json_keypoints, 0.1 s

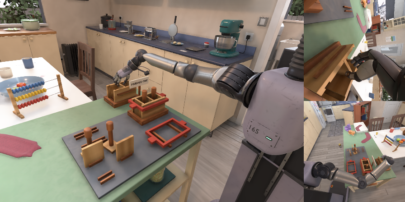R 293 -705 107, 9 -39 -92, 98 19 1, 26, tips 13 20 104, 18 59 105, 3 59 105, -10 60 102. Base. Camera 601 182 514, -44 -76 -48, -88 48 5
{"arm": {"points": [283.1, -657.8, 216.8, 270.7, -709.1, 106.5, 316.3, -700.5, 107.1], "thumb": [12.6, 19.9, 104.2], "index": [18.0, 58.8, 105.3], "middle": [3.4, 58.9, 105.0], "ring": [-10.3, 59.9, 102.4]}, "base": [0.0, 0.0, 0.000]}

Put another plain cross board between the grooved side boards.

{"arm": {"points": [283.8, -644.0, 270.9, 275.9, -696.3, 160.6, 321.5, -683.0, 161.3], "thumb": [12.7, 19.1, 103.9], "index": [18.0, 59.1, 105.3], "middle": [3.4, 59.6, 104.8], "ring": [-10.3, 60.6, 102.4]}}
